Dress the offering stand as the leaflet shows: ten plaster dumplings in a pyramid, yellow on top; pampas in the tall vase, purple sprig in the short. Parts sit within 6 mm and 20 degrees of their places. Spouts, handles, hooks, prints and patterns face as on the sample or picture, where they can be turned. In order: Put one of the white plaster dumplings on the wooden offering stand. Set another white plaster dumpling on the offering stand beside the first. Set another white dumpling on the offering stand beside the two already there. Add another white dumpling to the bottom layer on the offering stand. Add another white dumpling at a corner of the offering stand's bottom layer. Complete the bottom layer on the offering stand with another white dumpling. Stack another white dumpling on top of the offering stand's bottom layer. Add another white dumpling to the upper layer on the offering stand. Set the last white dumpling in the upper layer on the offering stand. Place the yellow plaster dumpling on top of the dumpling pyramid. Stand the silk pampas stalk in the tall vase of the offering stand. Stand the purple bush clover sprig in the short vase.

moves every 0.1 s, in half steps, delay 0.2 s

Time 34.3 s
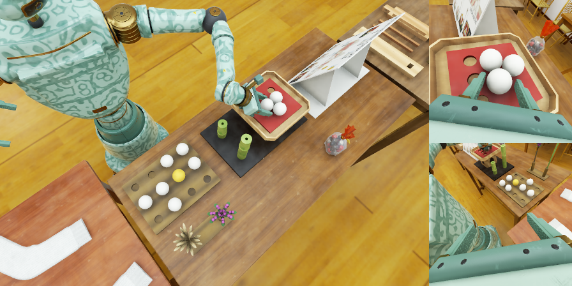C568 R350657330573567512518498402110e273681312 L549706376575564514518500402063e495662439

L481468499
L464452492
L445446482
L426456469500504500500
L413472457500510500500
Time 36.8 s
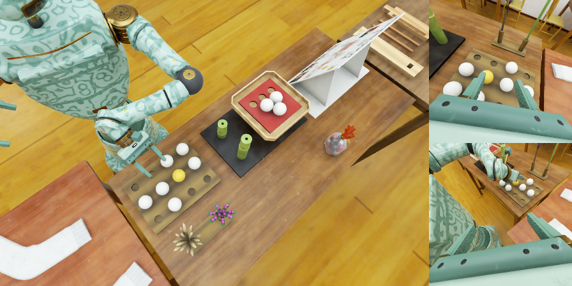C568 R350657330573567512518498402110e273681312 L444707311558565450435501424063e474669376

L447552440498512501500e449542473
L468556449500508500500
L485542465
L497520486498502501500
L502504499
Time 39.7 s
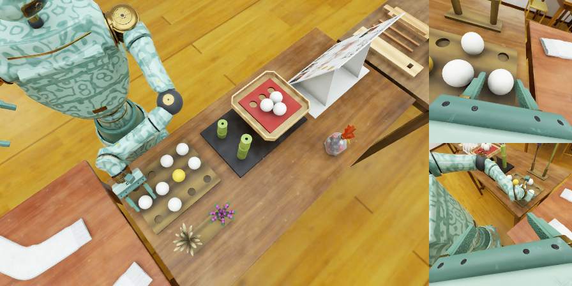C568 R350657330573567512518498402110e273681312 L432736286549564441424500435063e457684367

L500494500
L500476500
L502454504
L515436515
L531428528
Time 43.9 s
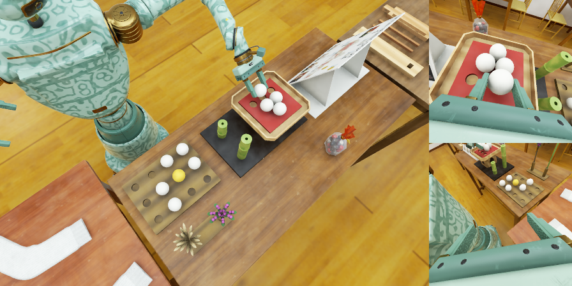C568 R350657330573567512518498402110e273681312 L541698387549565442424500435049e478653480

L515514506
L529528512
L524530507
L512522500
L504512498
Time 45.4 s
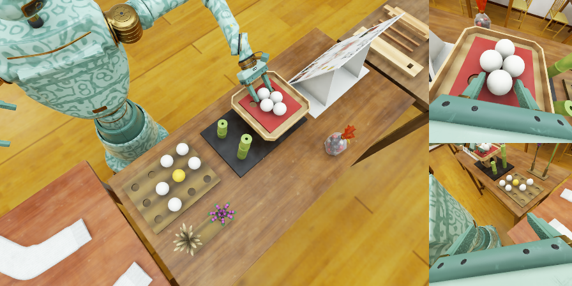C568 R350657330573567512518498402110e273681312 L546705387549565442424500435064e480653478

L487468514
L475450513
L462436502e480496522
L451442477e493502508
L438460445500498500500e514502483
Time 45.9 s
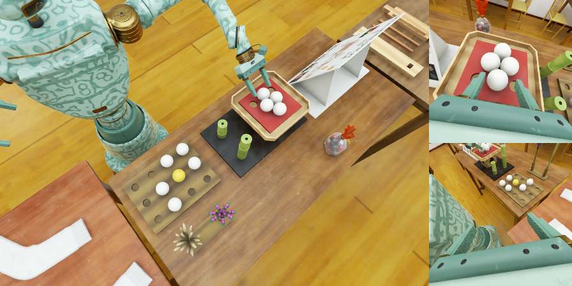C568 R350657330573567512518498402110e273681312 L542697389549565442424500435064e477652481

L430480426500494500500e530504463
L427492421500490500500e539512451
L427498424501488502500
L422504428501486502500
L420508432501484502500
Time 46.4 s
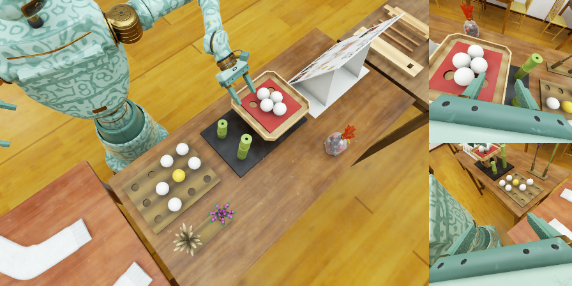C568 R350657330573567512518498402110e273681312 L524690373552565445427500431064e481653476

L418510433501484502500
L417514436501484502500
L416516441502484504500
L413518445502484504500
L411520446501484502500
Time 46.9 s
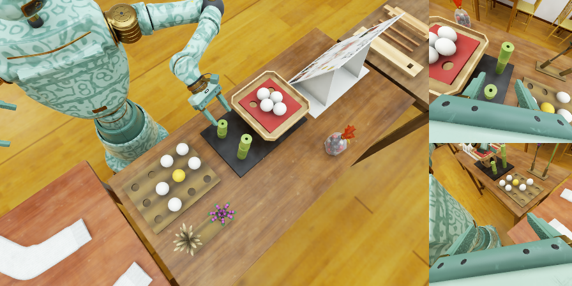C568 R350657330573567512518498402110e273681312 L501693354558567454438500422064e493658450

L410522449501484502500e495518361
L409524454501482502500e484504363
L407528459501482502500e472494365
L406530462499482503500e459480370
L404534466499484503500e448454376
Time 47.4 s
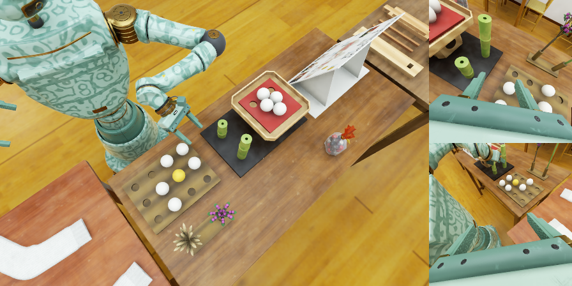C568 R350657330573567512518498402110e273681312 L477700340563569465451500413064e494664414

L404540470499484503500e435438381
L410546476502486504500e425460393
L414554481502490504500e426494410
L431560485499494503500e440524435
L459564491499496503500
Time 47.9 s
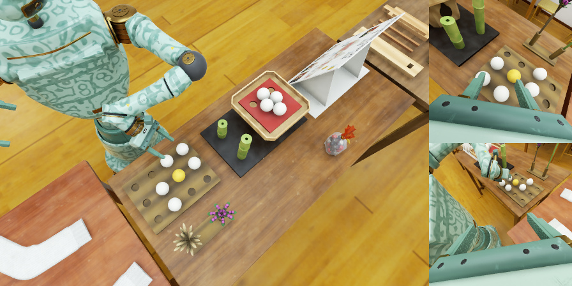C568 R350657330573567512518498402110e273681312 L454710332567570474463500407064e479653380

L484550495
L495524498
hold
hold
L501498502
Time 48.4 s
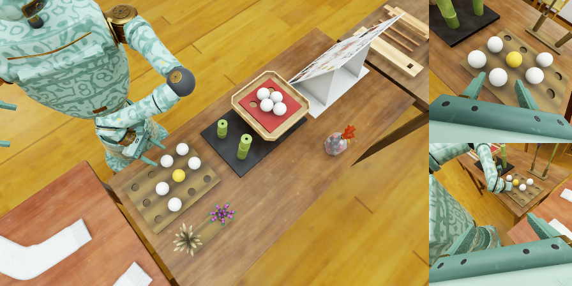C568 R350657330573567512518498402110e273681312 L444723330567571476467500406064e469660371

hold
hold
L503498501
hold
L501500502
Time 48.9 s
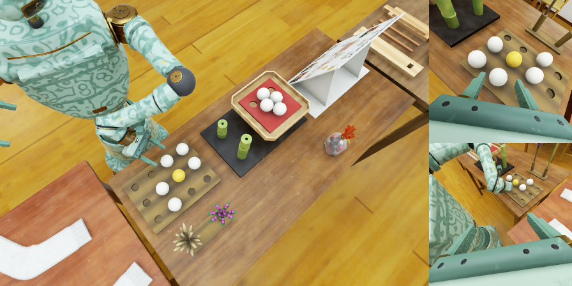C568 R350657330573567512518498402110e273681312 L444723330566571476466500406064e469660371

hold
hold
L511526496
L524550494
L526552493
L519538494
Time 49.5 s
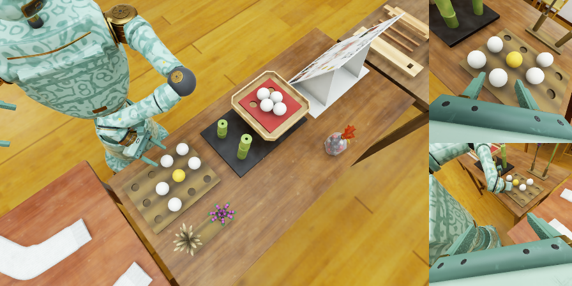C568 R350657330573567512518498402110e273681312 L445725329567571476466500406064e470663372

L511524496
L505514497
hold
L501502502
hold
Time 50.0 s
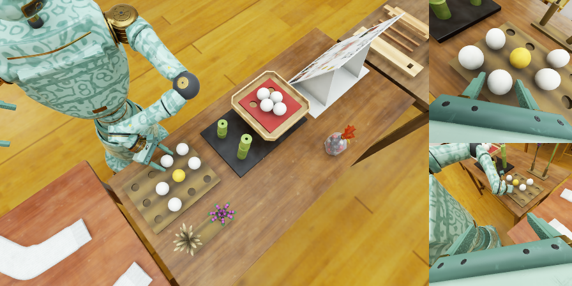C568 R350657330573567512518498402110e273681312 L450734328567571476466500406064e472672375

hold
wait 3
L497498499
hold
hold
hold
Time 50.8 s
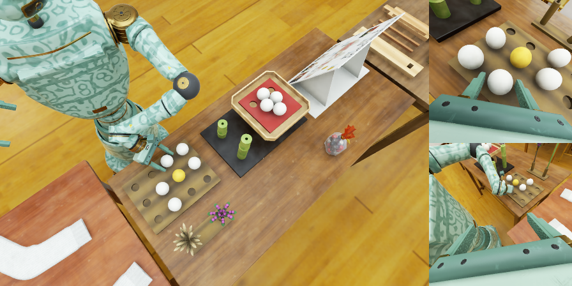C568 R350657330573567512518498402110e273681312 L450735328566571476466500406064e472672375

L501500502500500500482
hold
hold
hold
L500486500
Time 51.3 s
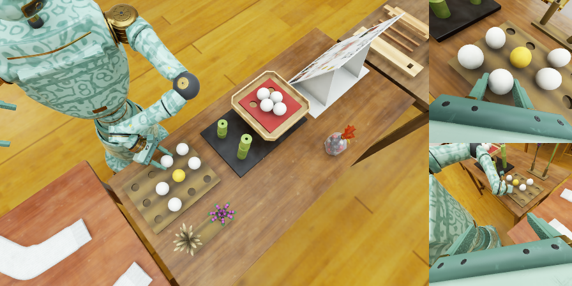C568 R350657330573567512518498402110e273681312 L450735328566571476466500406049e472672375

L498462501
L507440505500498500500e514460504
L525424512500494500500e525448516
L545420521501486502500
L564422529502476504500
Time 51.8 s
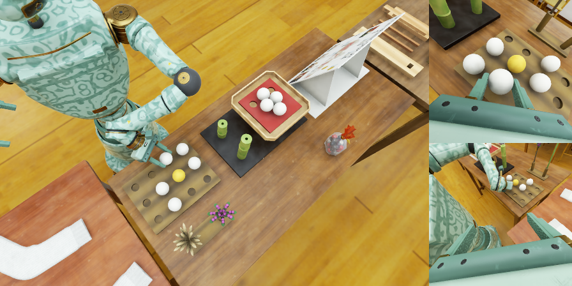C568 R350657330573567512518498402110e273681312 L451726329566571477467500406049e473667375

L571432534503468505500
L572444536501464506500
L572454536501462506500
L573460538501462506500
L574462539499462507500
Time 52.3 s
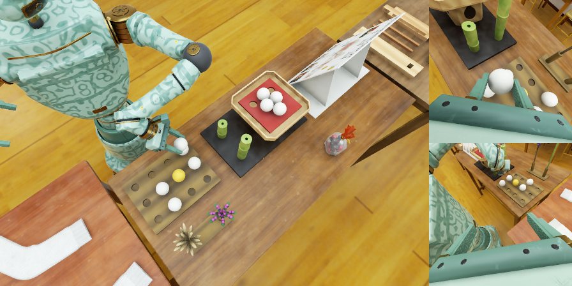C568 R350657330573567512518498402110e273681312 L468708337567574495492500400049e483650386

L574466539499462507500e522484549
L574470539499462507500
L574474539498462505500
L573476538498464505500
L573478538498464505500
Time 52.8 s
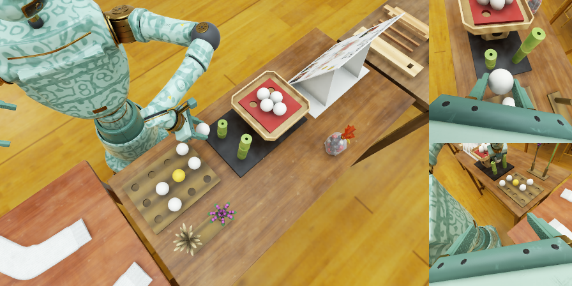C568 R350657330573567512518498402110e273681312 L489698347558579517528500404049e489644400

L572480540496462505500
L574482539496462505500
L573484538496464505500
L571486539496464505500
L571488539496464505500
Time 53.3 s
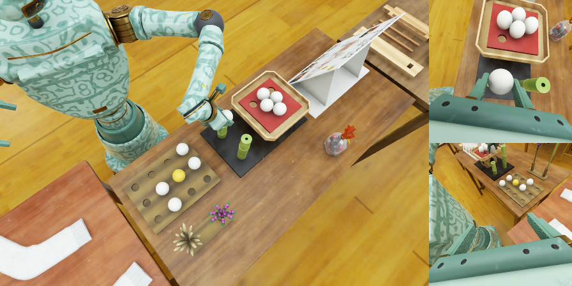C568 R350657330573567512518498402110e273681312 L509693358544583534560500420049e492642410

L571488539495464503500
L569490540495464503500
L571490539495462503500
L575492541495466503500
L580496547496470500500
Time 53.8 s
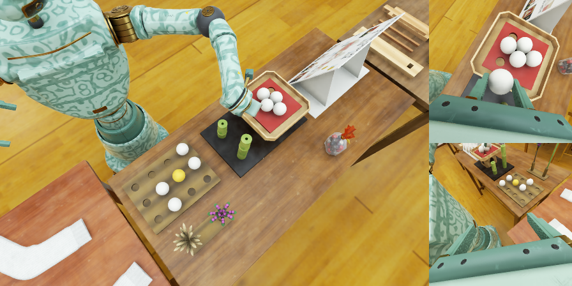C568 R350657330573567512518498402110e273681312 L527691367528586542582500443049e493642414

L577500549497478499500
L565508549497486499500
L542508536
L519504517
hold
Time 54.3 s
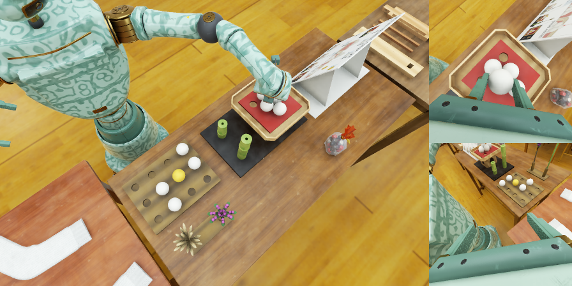C568 R350657330573567512518498402110e273681312 L548691381515589544594500467049e493645412

hold
hold
hold
L515504544
L528512585
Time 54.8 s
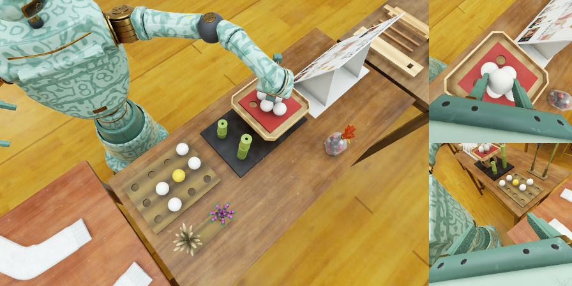C568 R350657330573567512518498402110e273681312 L550691382516588544594500466049e494646413

L526526581
L517538552
L508544523
L500542504
L497534499
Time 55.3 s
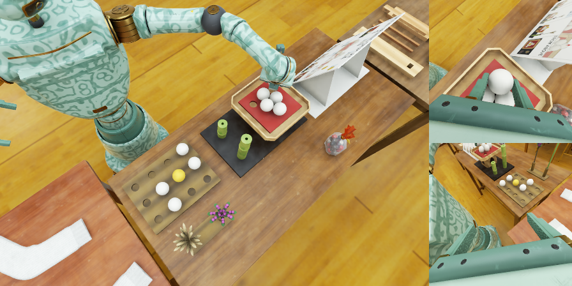C568 R350657330573567512518498402110e273681312 L555698398516588544594500466049e496650425

L498524496500498500500
L498514496
L498506496
hold
L500500500
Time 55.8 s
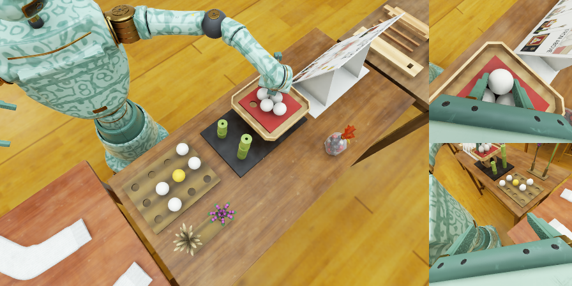C568 R350657330573567512518498402110e273681312 L555706398516588544594500467049e496653425

hold
hold
L497498499500500500514
hold
L500500500
L501500502
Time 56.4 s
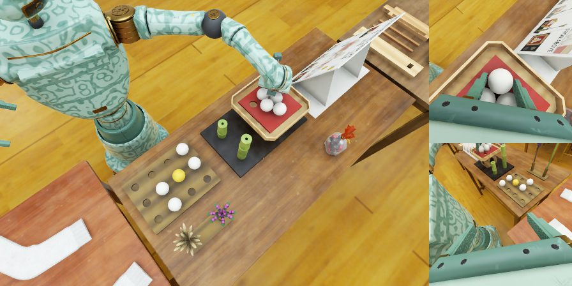C568 R350657330573567512518498402110e273681312 L554706397516588544594500467063e496653425

L500494500
L497474495
L492454486500502500500
L477440474500504500500
L459438463502506499500
